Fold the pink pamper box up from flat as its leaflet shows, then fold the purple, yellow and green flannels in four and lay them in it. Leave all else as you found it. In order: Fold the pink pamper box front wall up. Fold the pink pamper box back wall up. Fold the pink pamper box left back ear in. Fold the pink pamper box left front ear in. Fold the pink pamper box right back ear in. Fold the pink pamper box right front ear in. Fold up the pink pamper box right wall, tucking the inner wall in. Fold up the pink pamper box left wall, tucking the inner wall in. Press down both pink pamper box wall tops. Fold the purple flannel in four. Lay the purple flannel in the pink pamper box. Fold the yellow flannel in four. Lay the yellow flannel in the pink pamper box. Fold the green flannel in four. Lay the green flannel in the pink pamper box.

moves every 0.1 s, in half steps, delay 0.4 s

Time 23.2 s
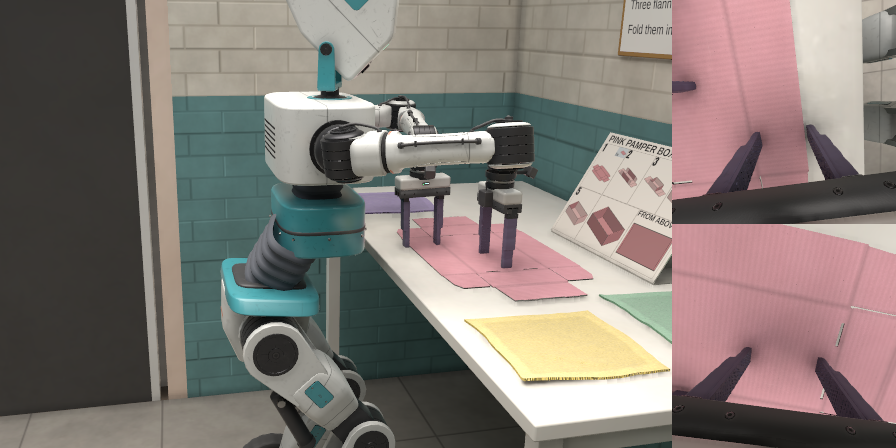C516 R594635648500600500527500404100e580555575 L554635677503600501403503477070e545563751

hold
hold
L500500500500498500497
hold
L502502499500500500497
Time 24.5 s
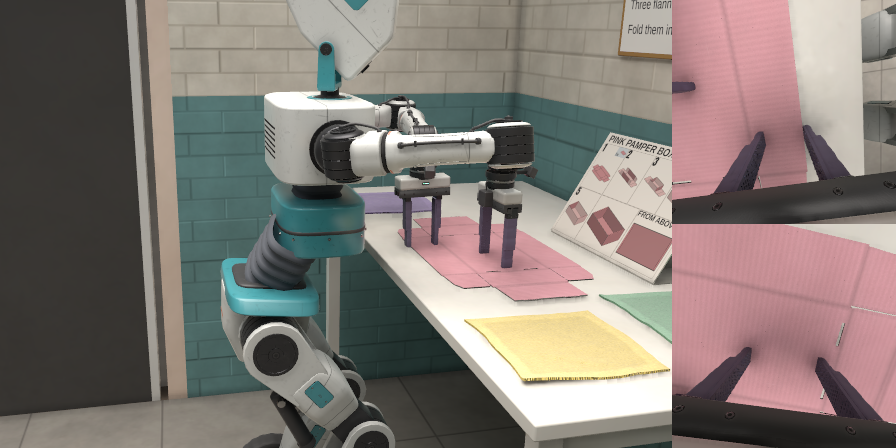C516 R594635648500600500527500404100e580555575 L554635677503600501403503477058e545563751

hold
L503502501501500497500
L503502501501500494500
L500502500501502494500
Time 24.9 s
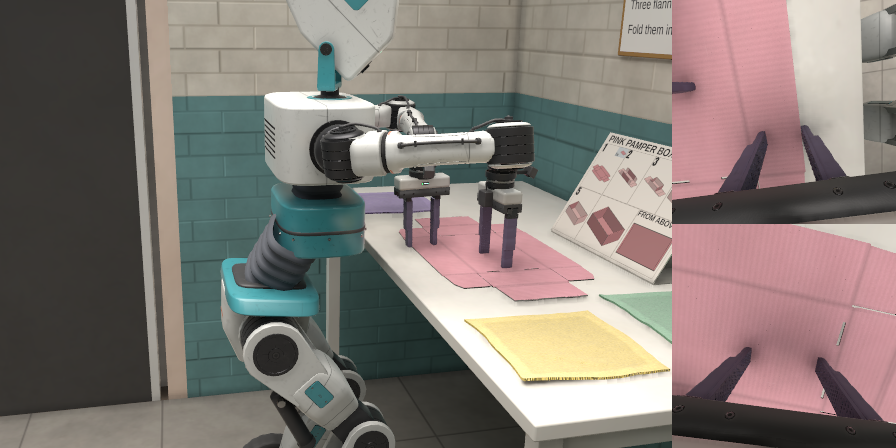C516 R594635648500600500527500404100e580555575 L554635677503600501403503477053e544563751

L500502500501502494500
hold
hold
L504502502500500500497
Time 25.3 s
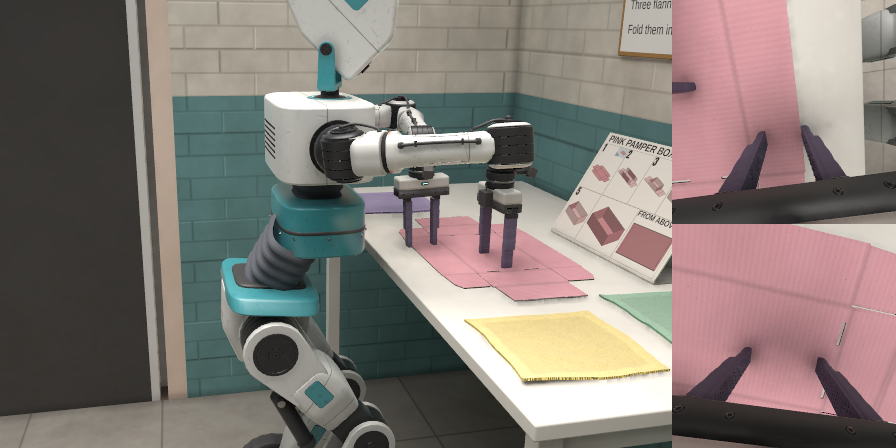C516 R594635648500600500527500404100e580555575 L554635677505600501403505478053e545563751

L506500501
L507498503
L507494503
L507492500
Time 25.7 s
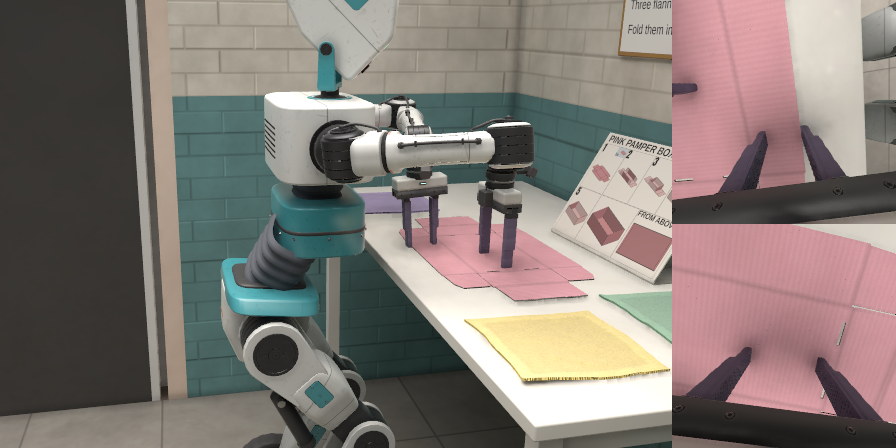C516 R594635648500600500527500404100e580555575 L554635677507600501403507478053e545562751

L507490500
L507486500
L506486501502500499497
L504484500
